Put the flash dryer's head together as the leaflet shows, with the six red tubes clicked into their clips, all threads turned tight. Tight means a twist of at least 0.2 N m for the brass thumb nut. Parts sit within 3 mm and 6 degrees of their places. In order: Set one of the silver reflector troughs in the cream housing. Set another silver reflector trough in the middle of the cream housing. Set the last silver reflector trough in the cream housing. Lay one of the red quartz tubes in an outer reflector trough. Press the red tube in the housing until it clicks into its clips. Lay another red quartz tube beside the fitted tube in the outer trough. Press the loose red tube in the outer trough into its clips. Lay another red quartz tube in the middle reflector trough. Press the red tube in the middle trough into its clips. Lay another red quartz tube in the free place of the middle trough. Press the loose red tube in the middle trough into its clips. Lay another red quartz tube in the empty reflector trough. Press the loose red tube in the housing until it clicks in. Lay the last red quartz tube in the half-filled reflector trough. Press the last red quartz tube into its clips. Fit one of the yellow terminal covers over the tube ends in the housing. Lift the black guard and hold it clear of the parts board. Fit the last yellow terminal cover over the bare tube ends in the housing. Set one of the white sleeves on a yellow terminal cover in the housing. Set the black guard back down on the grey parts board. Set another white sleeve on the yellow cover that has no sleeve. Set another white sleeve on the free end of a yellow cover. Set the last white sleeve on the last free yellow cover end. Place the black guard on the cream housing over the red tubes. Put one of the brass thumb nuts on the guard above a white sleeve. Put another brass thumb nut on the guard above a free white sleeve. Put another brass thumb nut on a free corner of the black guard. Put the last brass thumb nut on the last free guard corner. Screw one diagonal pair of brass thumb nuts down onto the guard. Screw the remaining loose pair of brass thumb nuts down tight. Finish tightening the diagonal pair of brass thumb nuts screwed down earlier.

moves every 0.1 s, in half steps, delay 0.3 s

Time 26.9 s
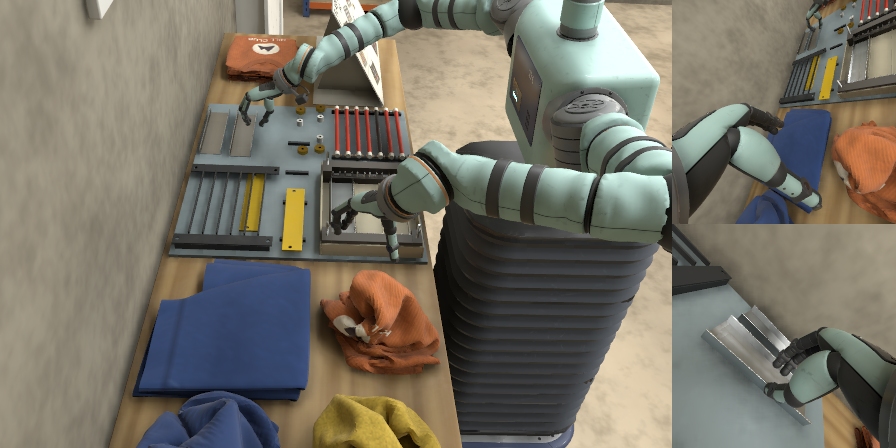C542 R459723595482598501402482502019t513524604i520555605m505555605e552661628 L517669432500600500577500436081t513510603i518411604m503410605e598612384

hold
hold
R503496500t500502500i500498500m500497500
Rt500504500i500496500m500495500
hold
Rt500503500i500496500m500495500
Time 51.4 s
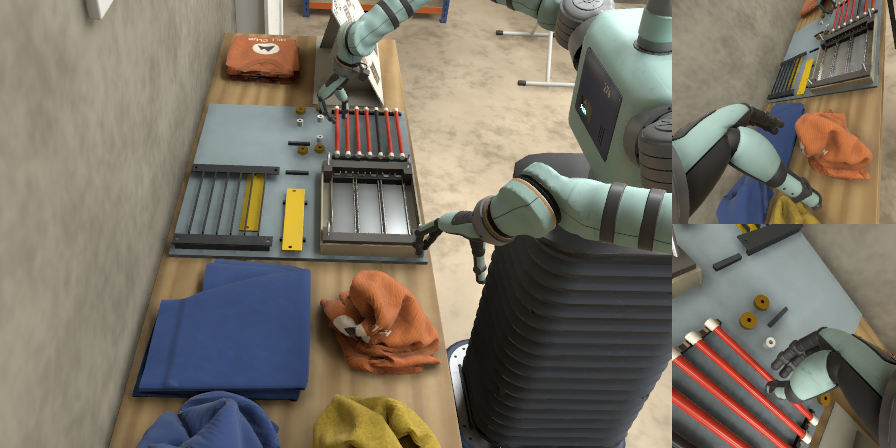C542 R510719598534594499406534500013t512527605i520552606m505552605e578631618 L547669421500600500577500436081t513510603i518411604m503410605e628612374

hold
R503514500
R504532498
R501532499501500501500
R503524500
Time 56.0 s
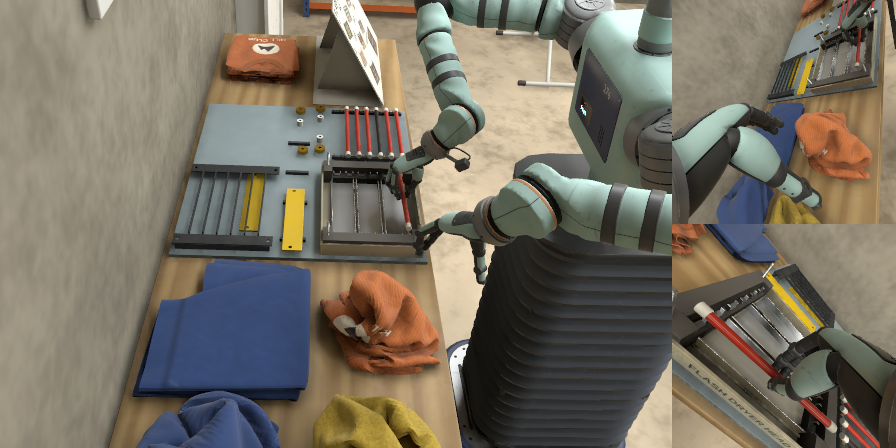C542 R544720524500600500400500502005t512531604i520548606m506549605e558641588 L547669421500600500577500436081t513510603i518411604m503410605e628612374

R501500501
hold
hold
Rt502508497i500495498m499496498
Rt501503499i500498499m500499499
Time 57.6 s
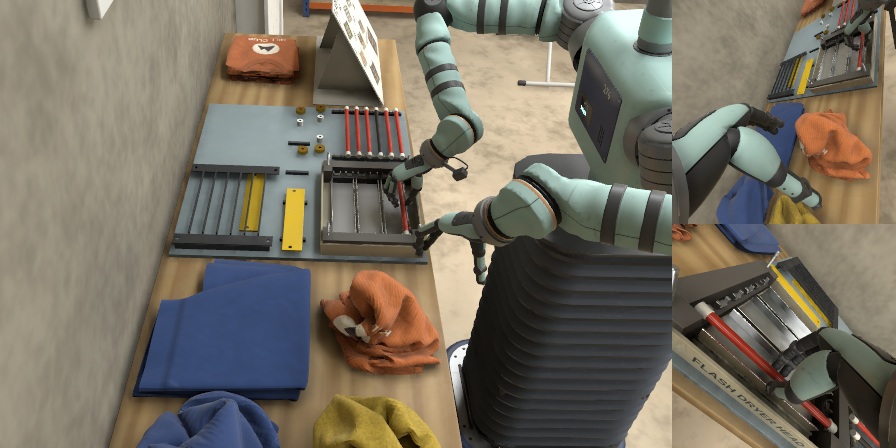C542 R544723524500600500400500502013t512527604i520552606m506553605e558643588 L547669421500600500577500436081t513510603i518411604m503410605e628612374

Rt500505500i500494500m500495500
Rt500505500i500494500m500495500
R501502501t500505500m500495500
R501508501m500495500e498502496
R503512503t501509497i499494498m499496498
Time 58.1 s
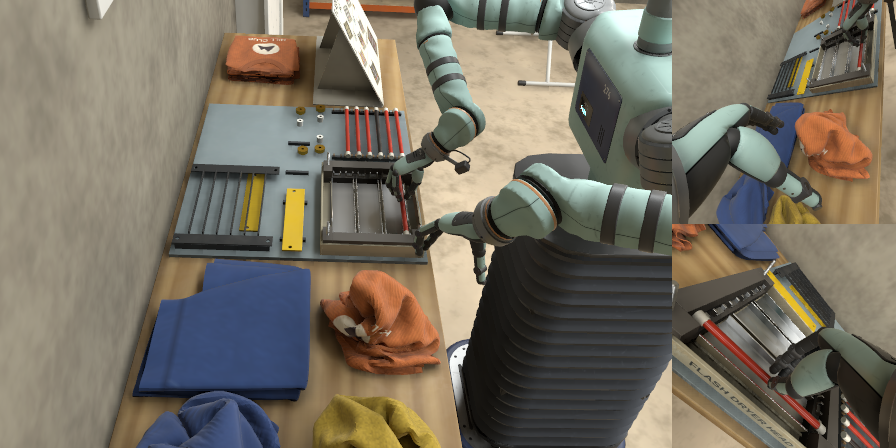C542 R544720524500600500400500501001t513533605i520546606m506548605e558640589 L547669421500600500577500436081t513510603i518411604m503410605e628612374

R504512501t502520491i497488495m499491495
R504514501t502514494i498491496m499494497
R504518501t501508497i499495498m500497499
R504522501t501507498i498496499
R506524503
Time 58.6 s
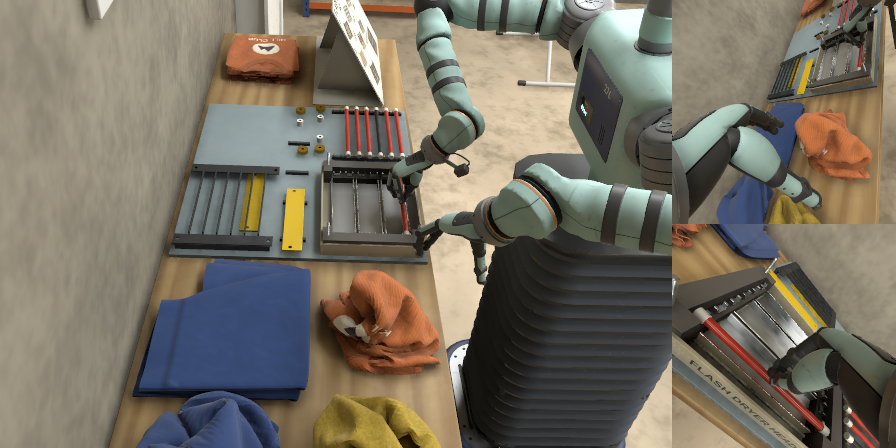C542 R544721524499600501400499501000t512536604i521541605m506544604e558641588 L547669421500600500577500436081t513510603i518411604m503410605e628612374

hold
hold
R503490508
R499460521498500496500
R482458554498500493500t501503498i500501500m499500500
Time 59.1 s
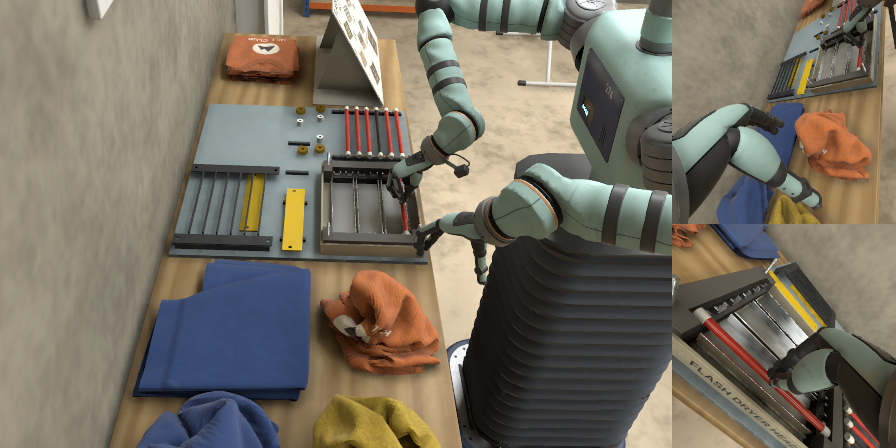C542 R543721523499600501400499501000t512535605i520540605m506543603e558642588 L547669421500600500577500436081t513510603i518411604m503410605e628612374

R472476586500500489500t501496500i501508502m500505501e538454579
R467492600499500486500t501491500i501512502m500508501e545460578
R463500605499500486500i501510500m500508500
R460504605499500486500i500508500m500505500
R460506605501500487500t500497500i500506499m500502500
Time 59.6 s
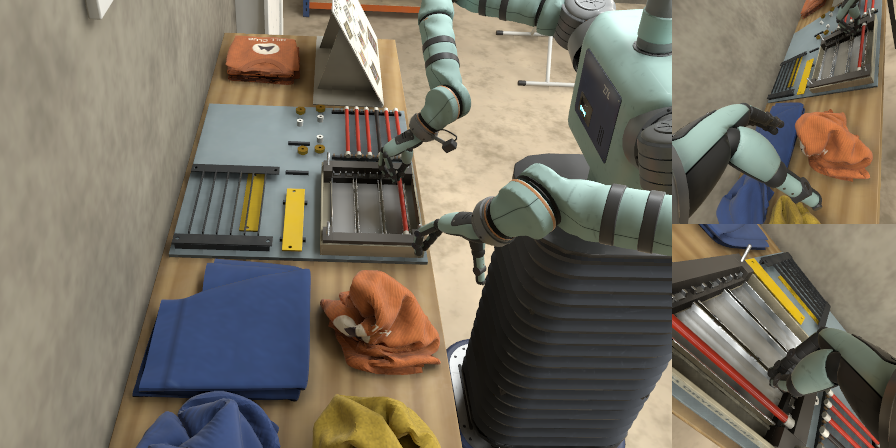C542 R539715537506600500400506501000t512534604i520542605m505546605e563634600 L547669421500600500577500436081t513510603i518411604m503410605e628612374

R461506603501500487500i500504499
R463506605501500487500
R463506605501500487500
R463506602501500487500e513490509
R463506602499500486500
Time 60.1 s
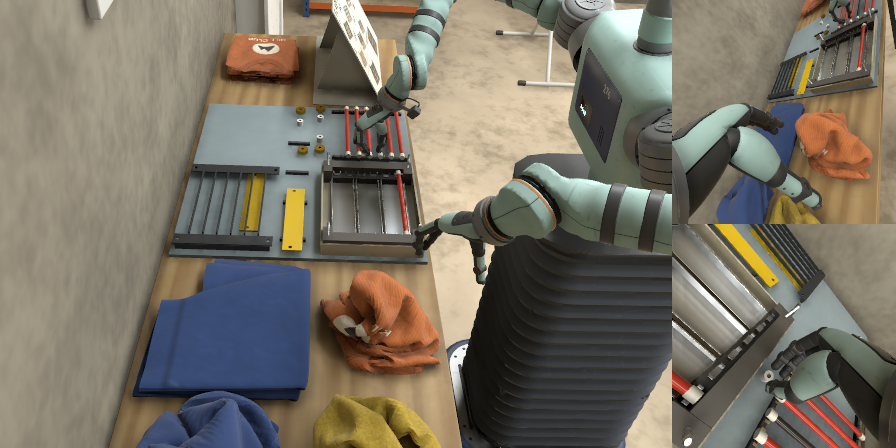C542 R528717565519598500402519501013t513527604i520552605m505552605e576628616 L547669421500600500577500436081t513510603i518411604m503410605e628612374

R463506599501500487500
R472506583502498489500
R480502560501498493500
R490498531500500497500
R499498510
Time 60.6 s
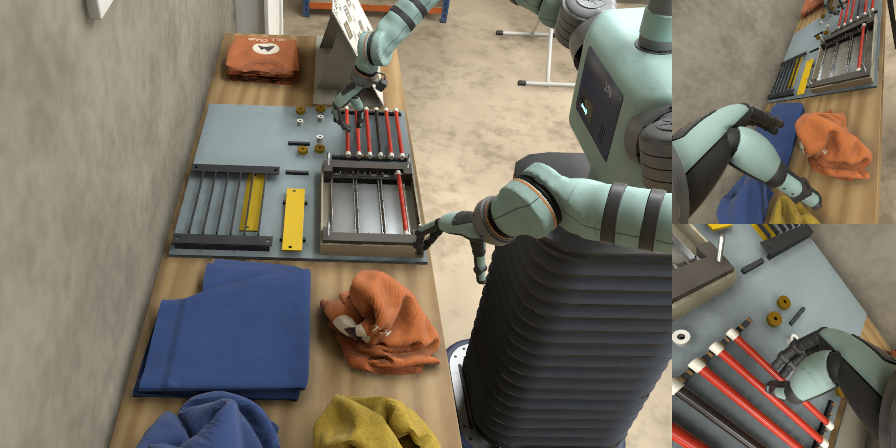C542 R518720593532595499405532501013t513527604i520553605m505552605e580627620 L547669421500600500577500436081t513510603i518411604m503410605e628611374

hold
hold
hold
hold
R503516500501498499500
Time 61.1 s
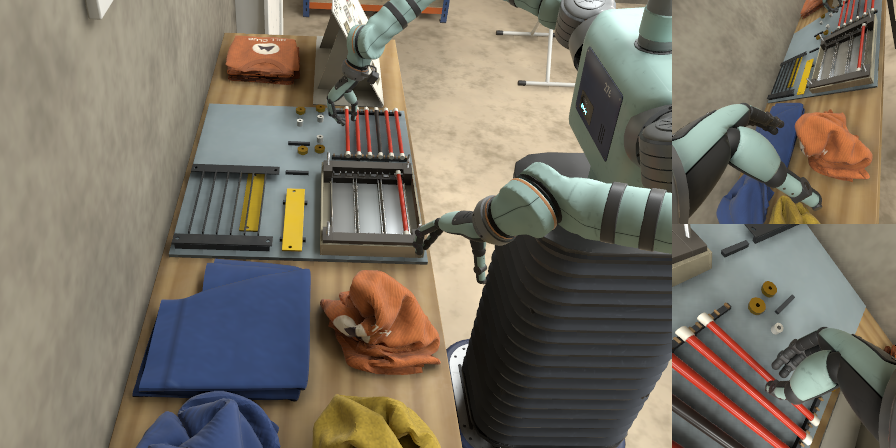C542 R516720599534594499406534501013t513527604i520553605m506552605e580629620 L547669421500600500577500436081t513510603i518411604m503410605e628611374

R503532500
R503534500
R501524501
R503512500
hold
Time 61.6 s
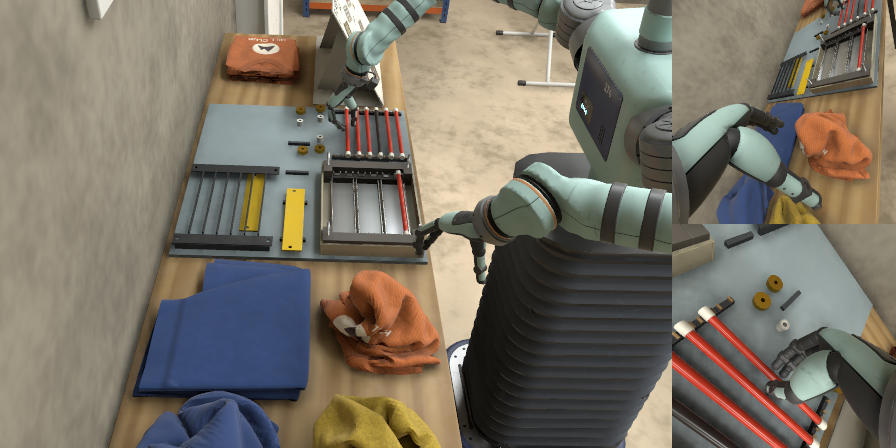C542 R516725599535594500406535500013t513527604i520553605m506552605e579631619 L547669421500600500577500436081t513510603i518411604m503410605e628612374

hold
Rt500503500i500498500m500497500
Rt500505500i500496500m500495500
Rt500505500m500495500
Ri500496500m500497500
Rt500500499m500500499
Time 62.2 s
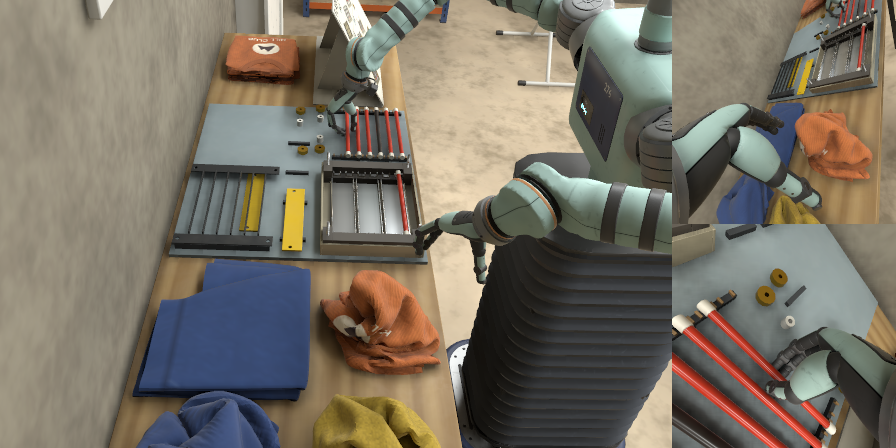C542 R516728599535594500406535500012t513527605i520552605m506552605e578633619 L547669421500600500577500436081t513510603i518411604m503410605e628611374

Rt500506498i499499499m500497498
Rt501510497i499498499m499496498
Rt501513496i499496498m499494498
R501498499
hold
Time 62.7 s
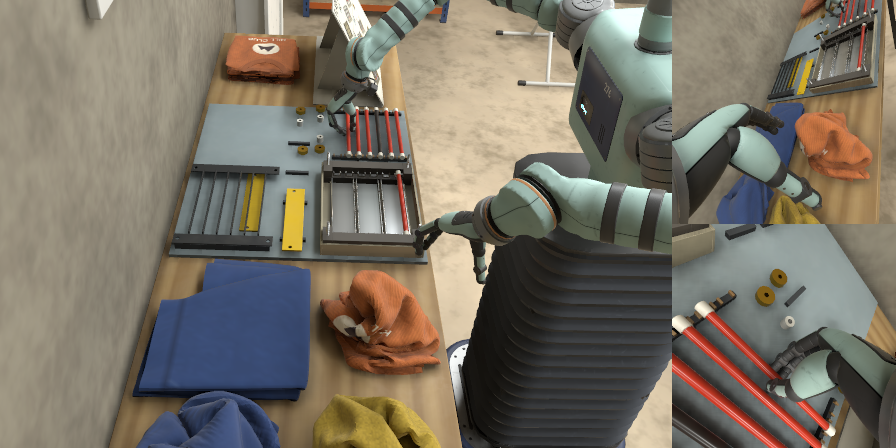C542 R516728599535594500406535500007t513529605i520549605m506549605e578633619 L547669421500600500577500436081t513510603i518411604m503410605e628612374

hold
hold
R504462496
R508432483500500503500
R518442448500500508500
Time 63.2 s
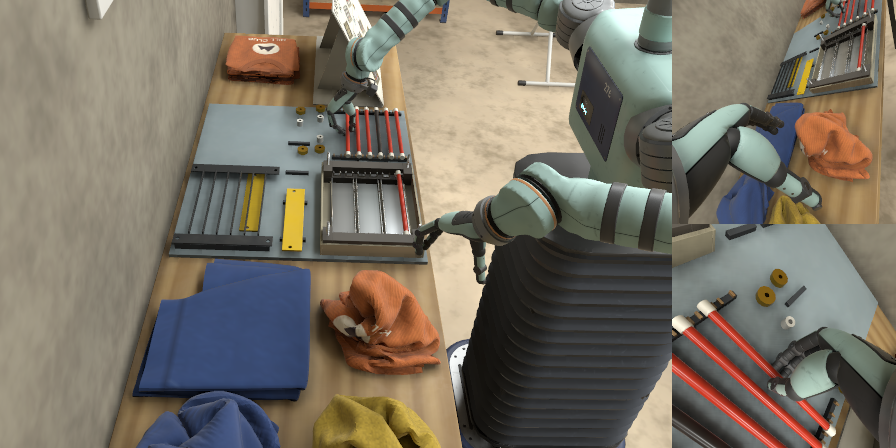C542 R516728599535594500406535500006t512531604i520549605m505549605e578633619 L547669421500600500577500436081t513510603i518411604m503410605e628612374

R528466414500500511500e497464492
R530482397499500513500
R532490393499500513500
R533492391499500513500
R533492394499500516500
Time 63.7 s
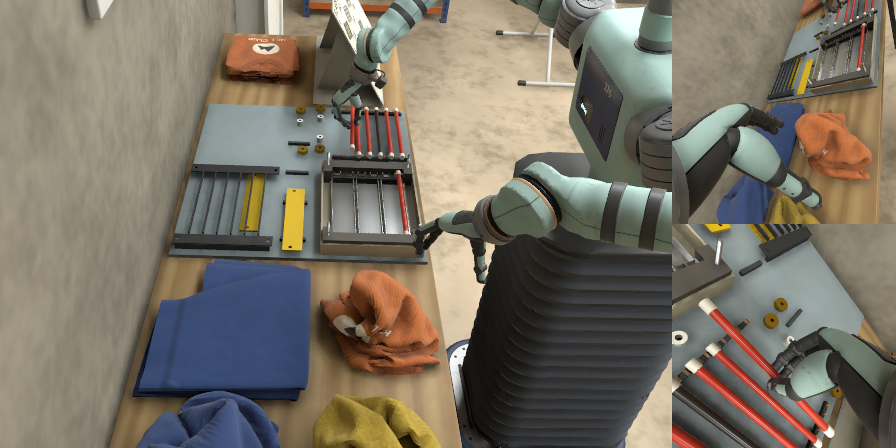C542 R520716585528596501404528500006t512531604i520549605m505549605e579624618 L547669421500600500577500436081t513510603i518411604m503410605e628611374

R533494394499500516500
R534494393498500514500e457516455
R533492394498500514500e453516442
R533492394499502513500e451520432
R533492394499502513500e452522422
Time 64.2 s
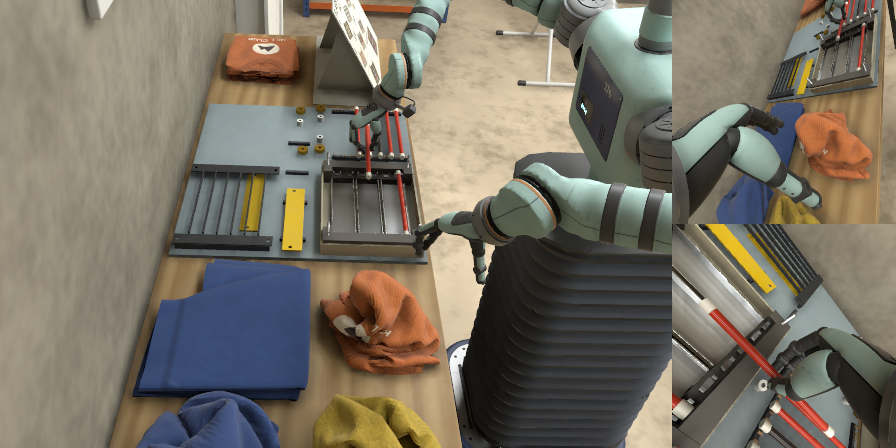C542 R528715556514599501401514500006t512531604i520549605m505549605e570627610 L547669421500600500577500436081t513510603i518411604m503410605e628612374

R532496398498500514500e456524418
R524510427498500511500e468528432
R516524460
R507518484499500501500
R504504498
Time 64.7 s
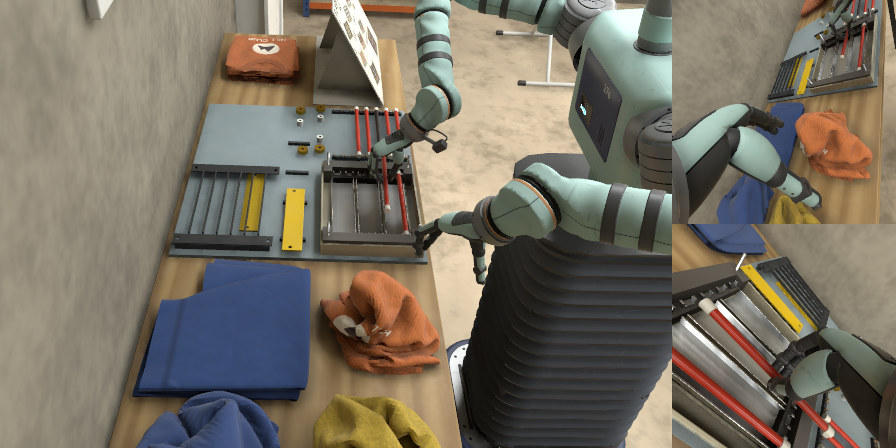C542 R536715527501600500400501500006t512531604i520549605m505549605e559633590 L547669421500600500577500436081t513510603i518411604m503410605e628612374

R503498503
hold
R501500501
R501510501504496501500
R503520503507494501500
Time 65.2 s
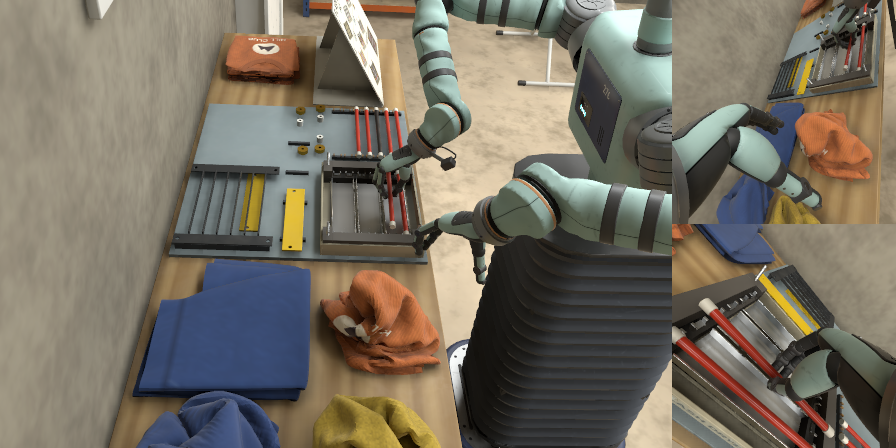C542 R537718524500600500400500500006t512531604i520549605m505549605e558635588 L547669421500600500577500436081t513510603i518411604m503410605e628612374

R503522503
R501520501
hold
R503500503500500500500
hold
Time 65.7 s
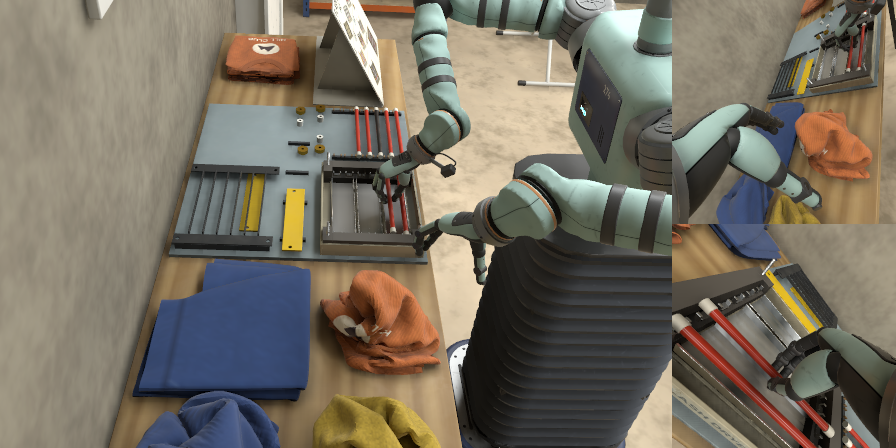C542 R537722524500600503400500498006t512531604i520549605m505549605e557638586 L547669421500600500577500436081t513510603i518411604m503410605e628612374

hold
hold
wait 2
R502498504
hold
R501498501
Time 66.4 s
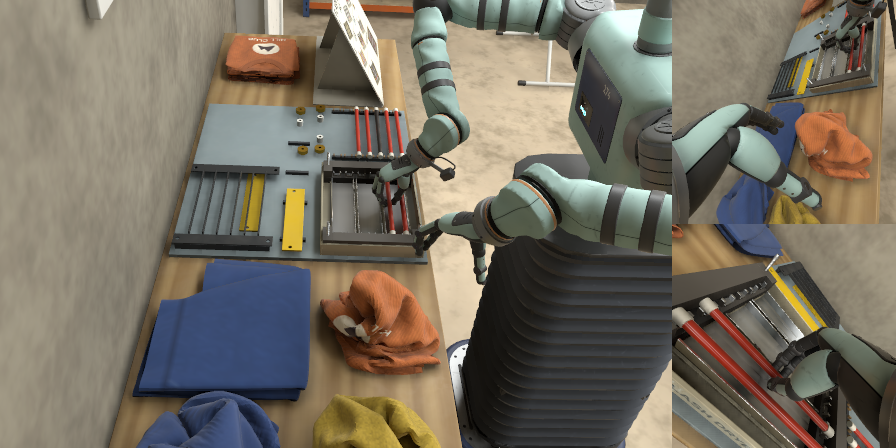C542 R537724524500600503400500498005t512531604i520549605m505549605e557639586 L547669421500600500577500436081t513510603i518411604m503410605e628612374

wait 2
Rt500505499i499498500m500497499
Rt500501500i500499500m500499500
Rt500499500i500501500m500501500
Rt500499500i500502500m500502500
Rt500498500i500503500m500503500
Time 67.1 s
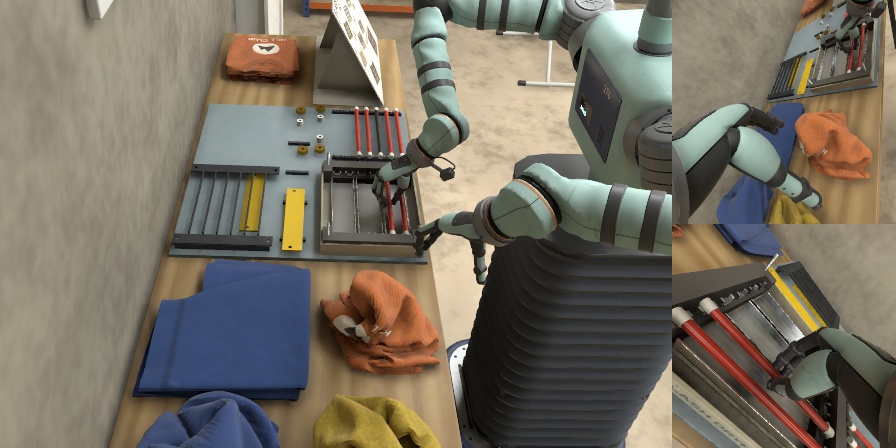C542 R537724524500600503400500498007t512530605i520549605m505549606e557639586 L547669421500600500577500436081t513510603i518411604m503410605e628612374

hold
Ri500501500
Rt500499500i500499500
R503492503i500499500
R503482503
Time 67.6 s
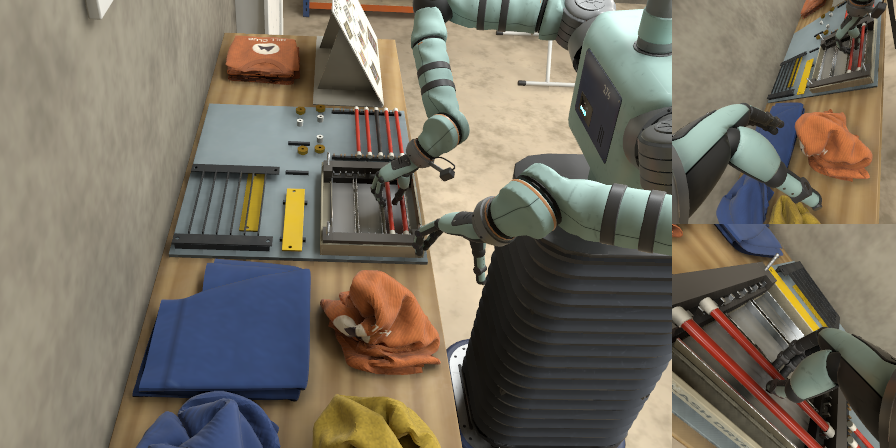C542 R537724524500600503400500498012t512528605i520552605m505552606e557640586 L547669421500600500577500436081t513510603i518411604m503410605e628612374

R501476501497502500500t501506499i500496500m500494499
R501478501497504500500
R503486503497504500500t500506500i500495500m500494500
R503494503497502500500t500504500i500495500m500495500
R501500501t500503500i500495500m500495500
R501506501t500501500i500498500m500499500
